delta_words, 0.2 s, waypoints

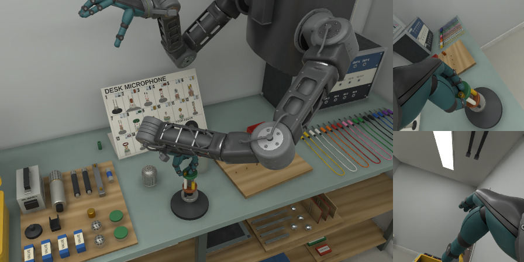R -251 380 926, -57 57 -59, -59 -79 -19, 96, tips 15 -12 123, 21 106 124, 4 106 125, -13 107 122. L -23 824 828, -1 100 0, -87 0 -50, 17, tips 15 -31 124, 24 -63 125, 6 -63 125, -10 -40 66. Base. Camera 1009, 1 62 78, 100 -2 0

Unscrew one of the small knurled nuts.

R down 1 tipaway 0t500500500 L down 2 tipnear 1 cw 6 open 1t500500500i500500500m500500500r500500498 B500500500
